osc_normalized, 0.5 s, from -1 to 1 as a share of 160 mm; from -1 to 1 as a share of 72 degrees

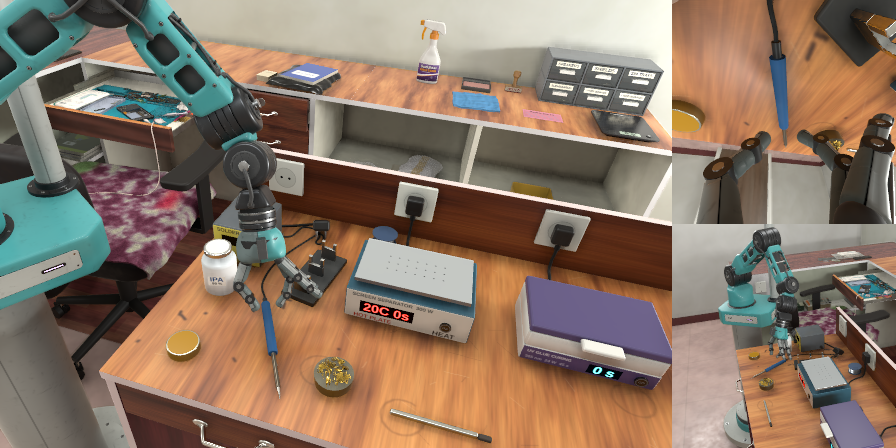R 419 337 69, 39 -17 -90, 50 87 5, 26, tips 0 -21 122, 19 83 112, 0 20 123, -19 83 112. Camera 871 20 611, -57 59 -57, 68 73 6

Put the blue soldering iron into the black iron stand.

[0.071, -0.020, -0.262, 0.000, 0.000, 0.000, 0.52, 0.000, 0.000, 0.000, 0.000, 0.000, 0.000, 0.000, 0.000, 0.000, 0.000, -0.008, 0.008]
